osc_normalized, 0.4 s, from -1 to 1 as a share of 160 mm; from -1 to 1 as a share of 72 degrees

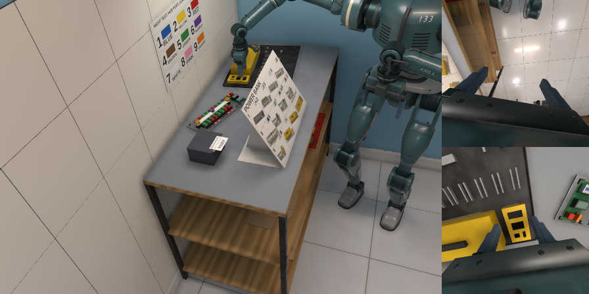R 277 -668 70, 0 0 -100, 90 43 0, 64. L 411 67 223, 0 0 -100, 0 100 0, 110. Base. Camera 1459 401 1044, -49 -55 -68, -66 74 -13

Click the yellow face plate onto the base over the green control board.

[0.004, -0.006, -0.127, -0.007, 0.001, -0.001, -0.17, 0.000, 0.000, 0.000, 0.000, 0.000, 0.000, -1.00, 0.000, 0.000, 0.000]
